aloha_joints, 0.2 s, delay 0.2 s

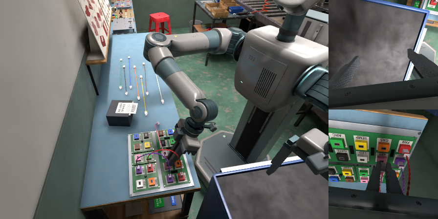R joints 99 4 -102 101 -108 84 -60, 612 82 866, 43 -6 -90, 33 94 9, 13. L joints 128 68 -100 117 -66 106 -129, 452 400 1063, 0 0 -100, 0 -100 0, 128. Torso joints 591. Base. Camera 805 403 1509, -33 -63 -70, -88 47 -1
[2.237, 1.191, -1.751, 2.035, -1.150, 1.851, -2.260, 1.00, 1.735, 0.068, -1.775, 1.760, -1.881, 1.466, -1.054, 0.10, 0.591, 0.000, 0.000, 0.000]

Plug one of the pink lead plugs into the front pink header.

[2.237, 1.191, -1.751, 2.035, -1.150, 1.851, -2.260, 1.00, 1.730, 0.067, -1.785, 1.763, -1.895, 1.466, -1.047, 0.00, 0.591, 0.000, 0.000, 0.001]
